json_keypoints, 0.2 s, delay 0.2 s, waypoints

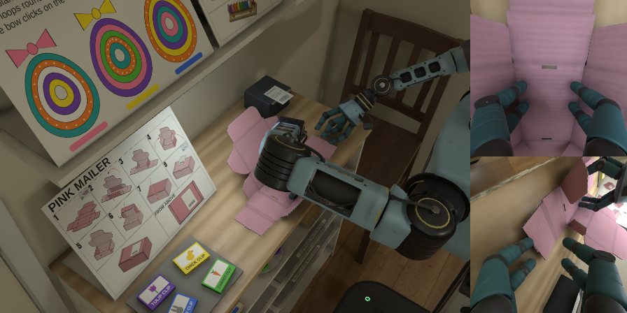R 455 -204 39, 40 68 -62, 31 53 79, 42, tips 19 -30 131, 19 28 131, -19 28 131, -19 -28 131. L 458 36 17, 0 0 -100, 100 1 0, 63, tips 18 40 131, 19 -40 131, -19 -40 131, -19 40 131. Base. Camera 46 809 1066, 41 -54 -73, -80 -60 -1
{"right": {"points": [406.6, -284.8, 113.5, 445.3, -220.2, 15.1, 464.7, -187.3, 63.9], "thumb": [18.7, -29.7, 131.1], "index": [18.6, 28.4, 130.8], "middle": [-18.6, 28.0, 130.9], "ring": [-18.6, -28.3, 130.9]}, "left": {"points": [457.8, 35.6, 137.0, 499.8, 36.2, 17.2, 416.8, 35.6, 16.9], "thumb": [18.3, 39.7, 131.3], "index": [18.6, -39.5, 131.0], "middle": [-18.6, -39.8, 130.8], "ring": [-18.6, 40.3, 131.2]}, "base": [0.0, 0.0, 0.000]}

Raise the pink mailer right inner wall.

{"right": {"points": [408.3, -273.9, 136.5, 446.6, -208.7, 38.5, 465.3, -176.2, 86.2], "thumb": [18.2, -28.2, 131.1], "index": [18.6, 28.7, 130.8], "middle": [-18.6, 28.4, 130.9], "ring": [-18.6, -28.4, 130.6]}, "left": {"points": [458.0, 37.8, 129.4, 499.0, 37.8, 9.3, 416.2, 37.6, 9.6], "thumb": [17.9, 38.8, 131.8], "index": [18.6, -40.2, 131.1], "middle": [-18.6, -35.8, 131.8], "ring": [-18.6, 37.3, 131.4]}, "base": [0.0, 0.1, 0.000]}
